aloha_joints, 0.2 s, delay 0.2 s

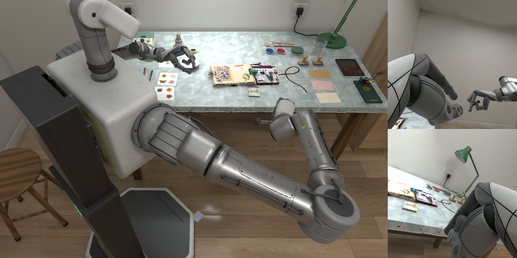R joints 31 77 -41 117 -142 22 -126, 597 -244 870, 39 35 -85, 83 27 49, 0, tips 22 47 87, 19 51 134, 6 47 81, -11 43 72. L joints 8 56 -17 138 105 -20 1, 464 107 977, -4 -92 -38, -71 29 -64, 2, tips 16 -37 134, 17 -64 136, 7 -47 80, -11 -44 71. Torso joints 647. Camera -190 -584 1666, 46 48 -75, 71 -70 0
[0.140, 0.983, -0.294, 2.414, 1.833, -0.348, 0.026, 0.02, 0.016, -0.037, 0.134, 0.017, -0.064, 0.136, 0.007, -0.047, 0.080, -0.011, -0.044, 0.071, 0.539, 1.343, -0.716, 2.035, -2.480, 0.388, -2.196, 0.00, 0.022, 0.047, 0.087, 0.019, 0.051, 0.134, 0.006, 0.047, 0.081, -0.011, 0.043, 0.072, 0.647]

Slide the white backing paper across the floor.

[0.140, 0.984, -0.294, 2.414, 1.832, -0.347, 0.027, 0.02, 0.016, -0.037, 0.135, 0.017, -0.064, 0.136, 0.007, -0.047, 0.080, -0.011, -0.044, 0.071, 0.522, 1.304, -0.722, 2.022, -2.444, 0.431, -1.934, 0.00, 0.023, 0.047, 0.087, 0.019, 0.052, 0.135, 0.006, 0.047, 0.081, -0.011, 0.043, 0.071, 0.647]
